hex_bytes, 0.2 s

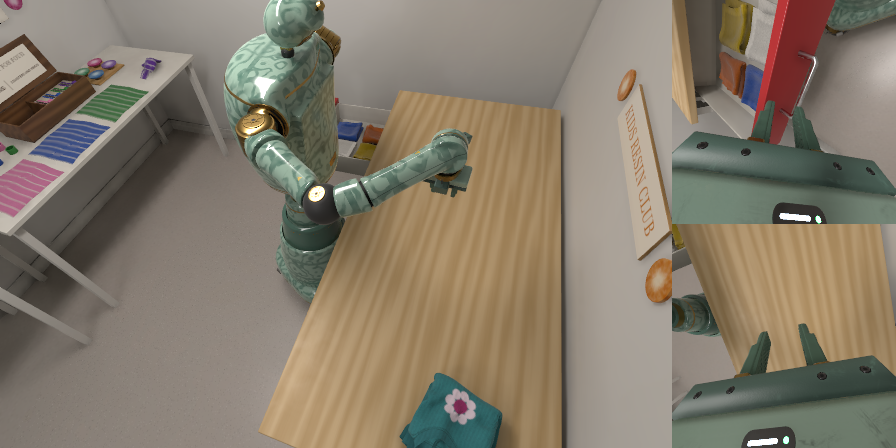R 223 739 651, 15 94 31, 91 -1 -41, 40. L -220 1098 1501, 59 78 -20, -75 63 20, 27. Base. Camera 1894, -7 80 60, 100 8 0

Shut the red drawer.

800800800800800800A1F81D8DF8C38AC83887EC22800800800
